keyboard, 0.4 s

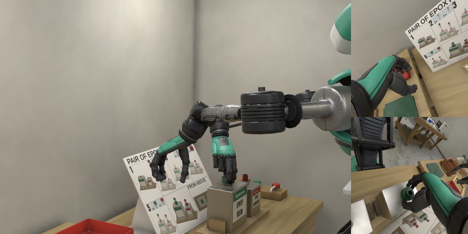R 179 492 1792, 1 100 0, 14 0 -99, 43, tips 15 17 124, 24 75 125, 6 76 125, -10 41 60, -22 40 55. L -5 428 1556, 1 100 0, 89 -1 -45, 48, tips 15 -16 124, 21 -78 125, 4 -79 125, -12 -79 122, -27 -81 109. Base. Camera 674, 0 16 99, 100 -1 0

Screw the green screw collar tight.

R> r1 k1 q47 x5 thumb 0 5 0 index -1 -4 1 middle 0 -5 0 ring 0 -1 5 little 0 0 3 L> x1
